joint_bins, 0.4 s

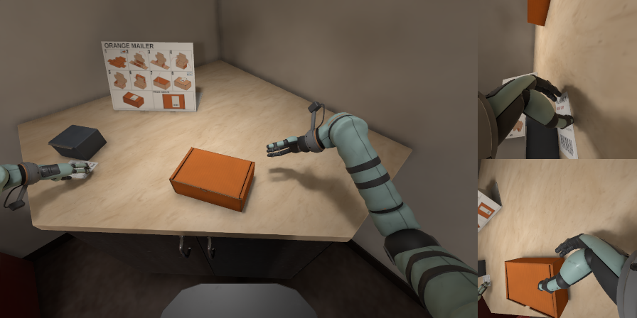R joints 35 30 -12 102 99 -100 136, 500 -94 136, -6 97 -22, 52 -16 -84, 63, tips 12 1 105, 17 77 105, 3 77 105. L joints 15 58 6 62 117 -71 -86, 496 567 15, 51 20 -84, -47 88 -7, 42, tips 13 -12 104, 18 -67 105, 3 -66 105. Torso joints 315. Base. Head 0 45. Camera 104 2 533, 67 0 -74, 0 -100 0

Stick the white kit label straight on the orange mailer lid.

128 128 128 128 128 128 128 199 128 128 128 128 128 128 128 128 128 126 140 130 142 132 123 146 133 126 128 128 128 128 128 128 128 128 128 128 128 128 128 128
